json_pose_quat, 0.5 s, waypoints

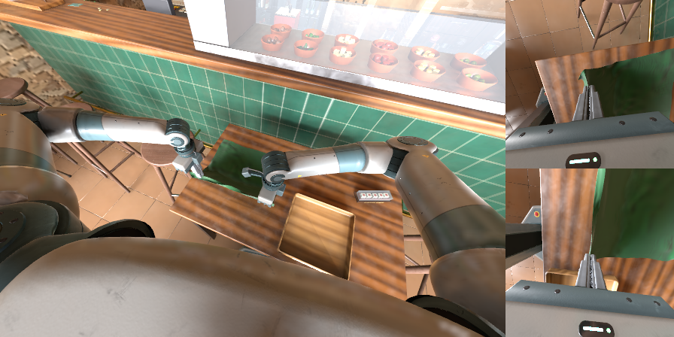R 381 14 895, 0 0 -100, 98 -18 0, 2. L 437 332 894, 0 0 -100, 99 -17 0, 2. Base. Camera 123 18 1542, 52 12 -85, 23 -97 0
{"right": {"position": [0.381, 0.014, 0.895], "rotation": [0.000, 0.767, 0.642, -0.001], "gripper": 0.002}, "left": {"position": [0.437, 0.332, 0.894], "rotation": [0.001, 0.766, 0.643, 0.000], "gripper": 0.002}, "base": [0.000, 0.000, 0.000]}

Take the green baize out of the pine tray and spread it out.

{"right": {"position": [0.305, 0.027, 0.816], "rotation": [0.000, 0.766, 0.643, -0.002], "gripper": 0.000}, "left": {"position": [0.362, 0.346, 0.816], "rotation": [-0.003, 0.761, 0.649, -0.001], "gripper": 0.005}}
